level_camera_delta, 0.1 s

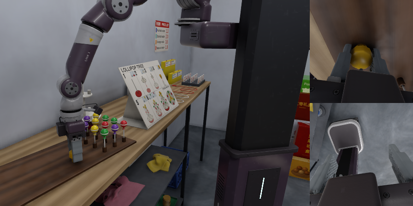R 502 78 1237, 0 100 0, 98 0 22, 94. L -244 370 655, 1 100 0, -55 1 84, 36. Base. Camera 401, 1 28 96, 100 -3 0

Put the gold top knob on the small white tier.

R500500500 L499499500500500500490 B500500500
